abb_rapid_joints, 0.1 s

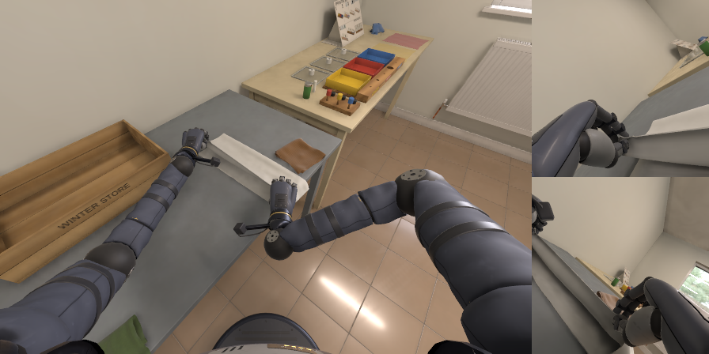R joints 69 16 -120 105 -16 -102 120, 534 -38 54, 69 -7 -72, 72 -7 69, 0, tips 16 46 121, 21 58 125, 4 56 124, -12 54 122, -27 56 109. L joints 35 20 -28 63 -22 -15 55, 776 244 54, 68 -2 -73, -73 2 -68, 0, tips 16 -44 123, 21 -56 125, 4 -55 124, -13 -51 122, -28 -53 109. Torso joints 697. Base. Head 0 50. Camera 127 1 604, 64 0 -77, 0 -100 0
T_ROB_R: MoveAbsJ [68.7,16.3,-120.3,105.2,-15.9,-101.9,119.8], vmax, fine, tool0;
T_ROB_R: g_MoveTo 0.0;
T_ROB_R: Set_thumb [16.2,45.8,120.8];
T_ROB_R: Set_index [21.2,57.6,124.6];
T_ROB_R: Set_middle [4.0,56.2,123.9];
T_ROB_R: Set_ring [-12.3,53.6,121.7];
T_ROB_R: Set_little [-27.5,55.7,108.7];
T_ROB_L: MoveAbsJ [35.0,19.9,-28.2,62.7,-22.2,-15.2,54.7], vmax, fine, tool0;
T_ROB_L: g_MoveTo 0.0;
T_ROB_L: Set_thumb [16.0,-44.1,122.6];
T_ROB_L: Set_index [21.4,-56.3,125.0];
T_ROB_L: Set_middle [3.5,-54.6,124.3];
T_ROB_L: Set_ring [-12.7,-51.2,121.7];
T_ROB_L: Set_little [-28.0,-53.1,109.3];
Set_torso [697.1];
Set_base [0.0,0.0,0.0];
Set_head [0.1,50.0];

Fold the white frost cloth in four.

T_ROB_R: MoveAbsJ [66.1,14.4,-121.3,103.0,-18.4,-103.1,120.7], vmax, fine, tool0;
T_ROB_R: Set_thumb [16.8,52.3,117.9];
T_ROB_R: Set_index [20.6,50.5,122.1];
T_ROB_R: Set_middle [4.1,54.8,123.2];
T_ROB_R: Set_little [-27.4,55.6,108.7];
T_ROB_L: MoveAbsJ [30.9,17.2,-21.3,62.8,-29.3,-12.1,55.3], vmax, fine, tool0;
T_ROB_L: Set_thumb [16.7,-54.9,117.6];
T_ROB_L: Set_index [20.6,-47.7,121.8];
T_ROB_L: Set_middle [3.8,-52.0,123.0];
T_ROB_L: Set_ring [-12.7,-51.1,121.7];
T_ROB_L: Set_little [-27.9,-53.1,109.4];
